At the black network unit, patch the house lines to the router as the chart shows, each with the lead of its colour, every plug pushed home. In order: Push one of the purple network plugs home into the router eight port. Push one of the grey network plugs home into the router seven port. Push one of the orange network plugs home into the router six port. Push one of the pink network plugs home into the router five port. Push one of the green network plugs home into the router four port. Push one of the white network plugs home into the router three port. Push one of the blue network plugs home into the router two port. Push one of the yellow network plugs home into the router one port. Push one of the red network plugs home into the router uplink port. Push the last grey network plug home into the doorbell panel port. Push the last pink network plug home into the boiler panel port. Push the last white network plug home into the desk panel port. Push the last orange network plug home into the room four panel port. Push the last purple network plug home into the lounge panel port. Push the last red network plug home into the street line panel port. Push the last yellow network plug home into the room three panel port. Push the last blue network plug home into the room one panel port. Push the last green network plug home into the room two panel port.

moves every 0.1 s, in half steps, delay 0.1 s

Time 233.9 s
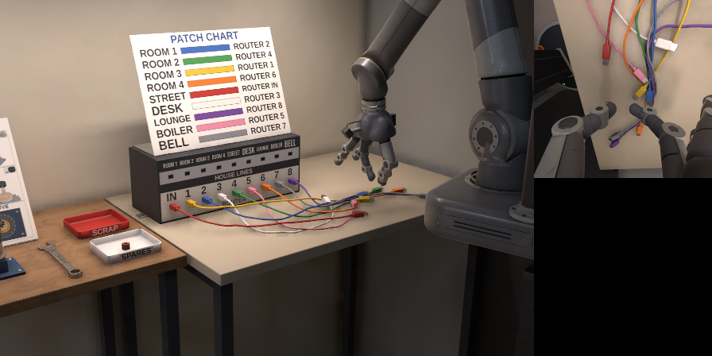C518 R574631675509599506454499589021t500477676i530625657m500521679r470624657e607491615

R589512549500552500500
R585514548500550500500e518508534
R580516544499550502500
R568516536499540502500
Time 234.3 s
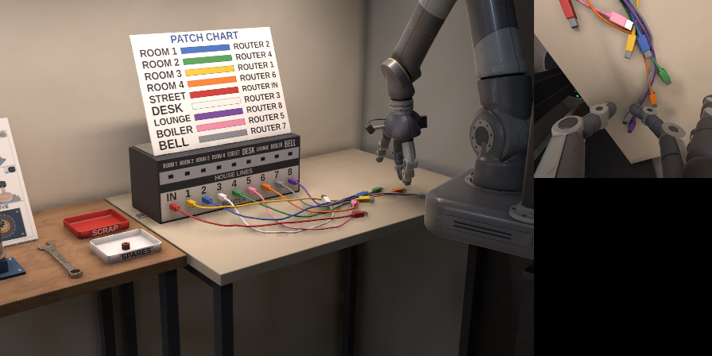C518 R592634684509600501488500599021t500477676i530625657m500521679r470624657e611493622

R550516526502526501500
R530516517502512501500
R518514508
R509510505501500498500
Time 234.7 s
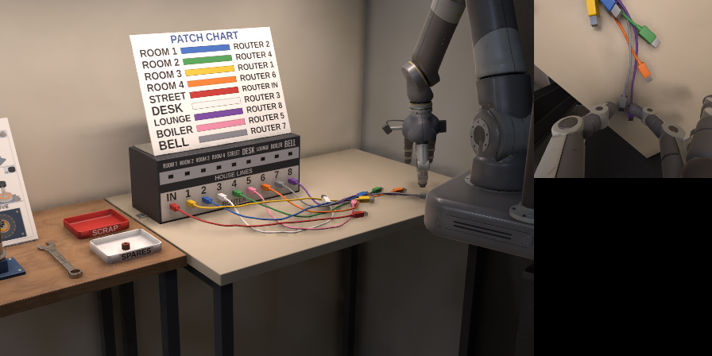C518 R606638691507600499515500599021t500477676i530625657m500521679r470624657e613495628

R504504501
hold
hold
R515502494500498500500t500505500m500494500
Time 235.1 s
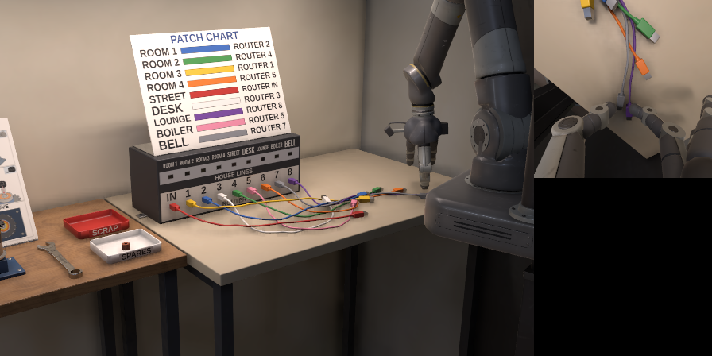C518 R607639692508600499515500599021t500477676i530625657m500521679r470624657e613495629

R527504488
R537504485500498500500t500505500
R539508486502496501500t500503499i500499501m500495498
R536514487t500508497i500495504m500487495r500496504
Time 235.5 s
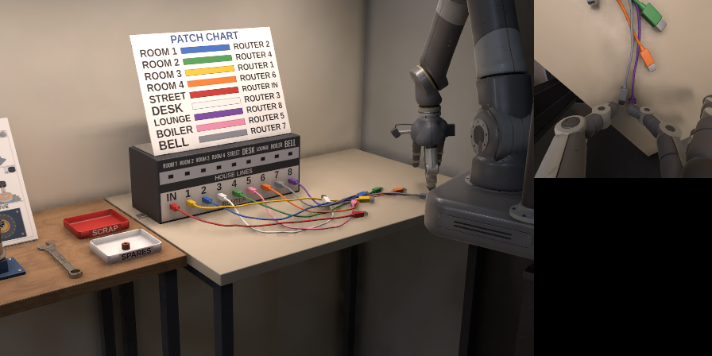C518 R612640690508600499514500599012t500481676i530625657m500516679r470624657e615495628

R531520489t500502500i500499500m500499500r500500499
R522528493i500501499m500503501r500501499
R510530495
R503520499
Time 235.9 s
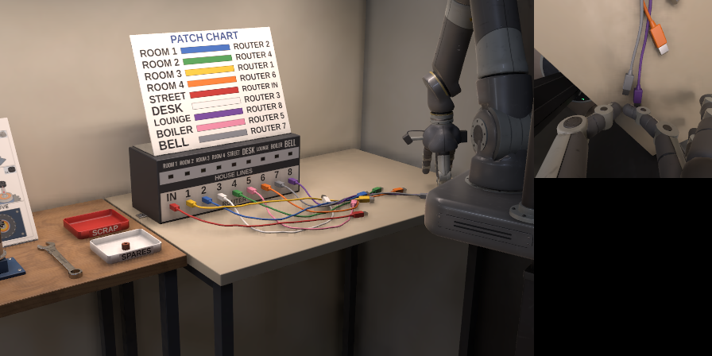C518 R619644687508600500512499599004t500484675i530623658m500511677r470623658e617495630

R499508502t500495500m500506500
R489504507t500494500m500509501
R480502514t500494500m500509501
R474500514m500508501
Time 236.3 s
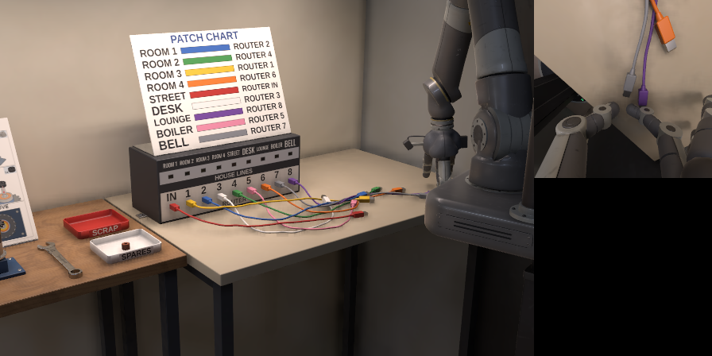C518 R619647688508600500512499599013t500481676i530625657m500517677r470625656e616497632

R473500510
R475500506m500502500
R475500506m500498500
R474500508m500497500
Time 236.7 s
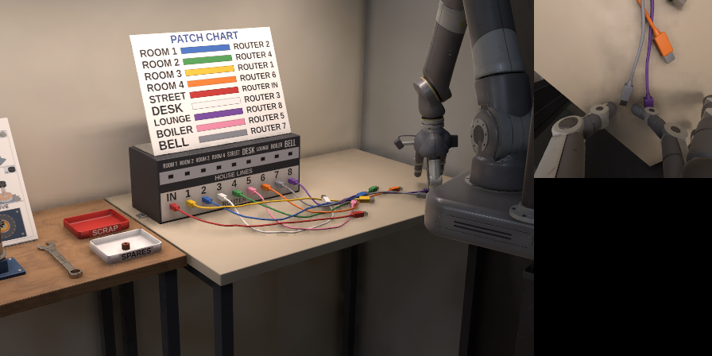C518 R613647690508600500512499599023t500477676i530625657m500524678r470625656e613498634

R475500506
R484500505m500498500
R490500503m500499500
hold
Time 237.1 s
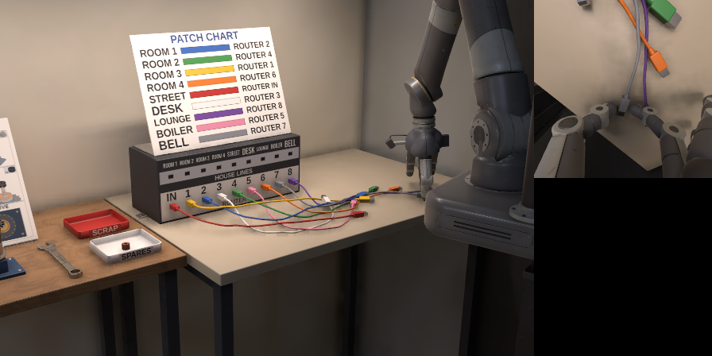C518 R608647692508600500512499599021t500477676i530625657m500521678r470625656e611498635

R497500501
hold
hold
hold
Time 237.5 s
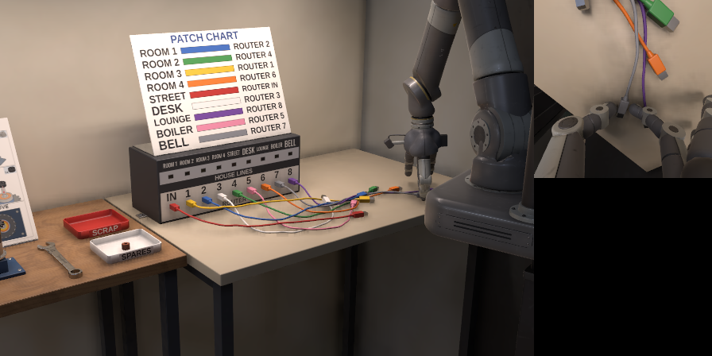C518 R607647692508600500512499599020t500477676i530625657m500521678r470625656e611499635

R494500504
R487500508
R487504506
R490508503
hold
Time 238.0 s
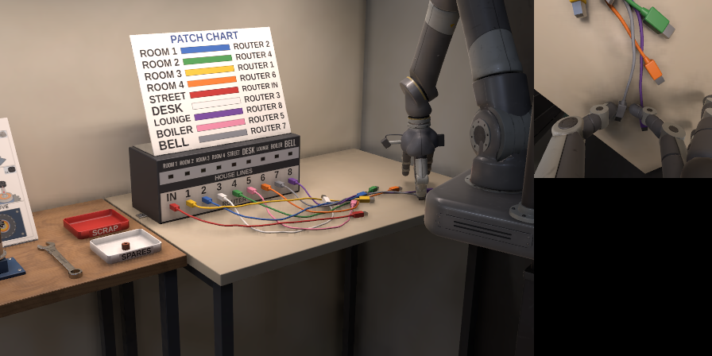C518 R605647693508600500512499599020t500477676i530625657m500521678r470625656e610499636

Rt500503501m500496500
R497506501m500495500
R497506501500500500500t500504501
Rt500505500m500495500
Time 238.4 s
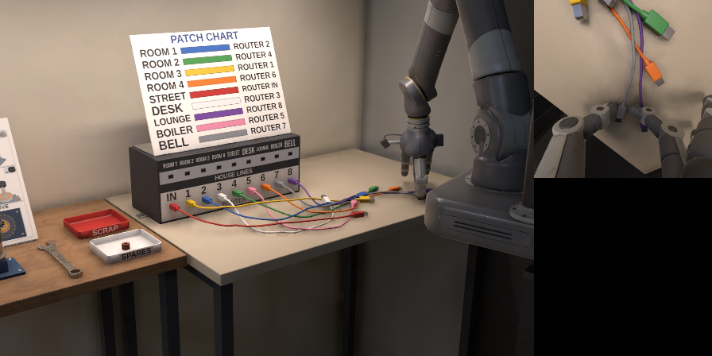C518 R605647693508600499512500599016t500479676i530625657m500518678r470625656e610499636

Rt500501500m500499500
R499508502502500501500t500504498i500498502m500493497r500498502
Rt500508496i500493506m500487494r500493506
Rt500512495m500483492
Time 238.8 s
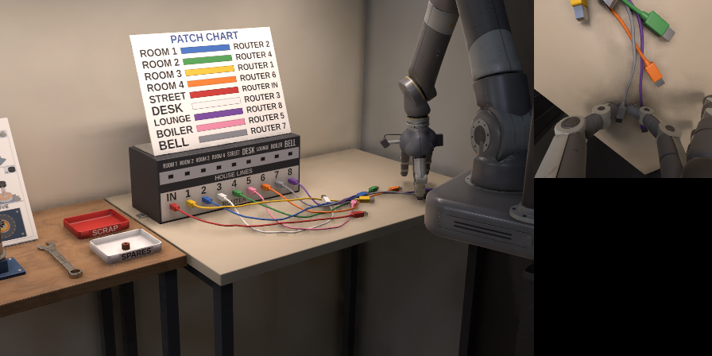C518 R605647693508600499512500599013t500480676i530625657m500516678r470625657e610499636

R499504502i500493506r500493506
R501492503i500492506m500485494r500492506
R502480501t500510497i500492506r500492506
R503468499i500492506r500492506
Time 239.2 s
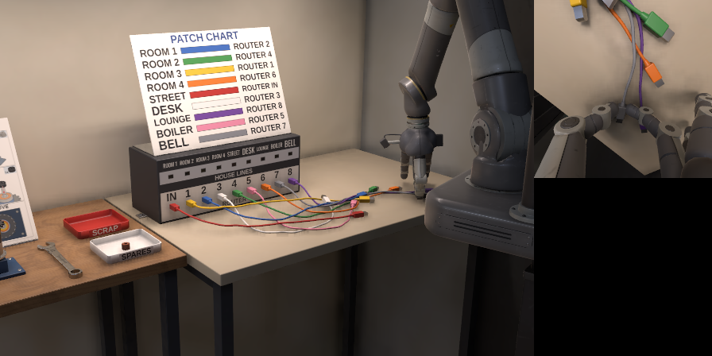C518 R604647694507600499512500599010t500481675i530617664m500514677r470617664e610499636

R503466499i500492505r500492505
R502480501i500492505r500492505
hold
R500500500i500494503r500494503
